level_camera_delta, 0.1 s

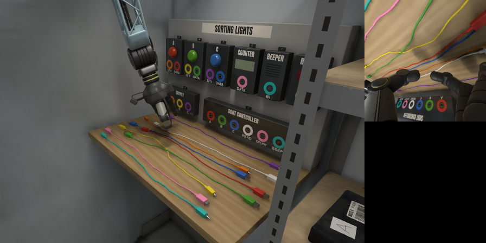R -38 383 831, 38 92 -15, -4 17 98, 22, tips 0 -24 158, 30 125 157, 0 21 160, -30 125 156. Camera 447, 1 40 92, 100 -3 0

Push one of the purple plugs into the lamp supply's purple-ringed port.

R499496502500507500499t500500500i500500501m500500500r500500500
